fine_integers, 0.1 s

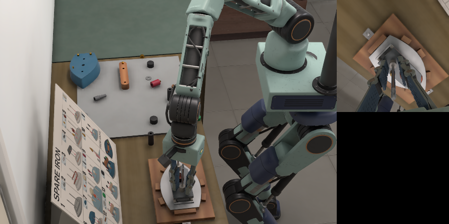R 367 438 846, 0 -1 -100, 92 -38 0, 24. Base. Camera 420 1418 1988, -1 -75 -66, -100 1 1
36743,43791,84600,26082,17400,-55,2428,0,0,0

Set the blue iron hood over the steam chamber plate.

36742,43792,86400,26080,17413,-30,2427,-8,-1,0
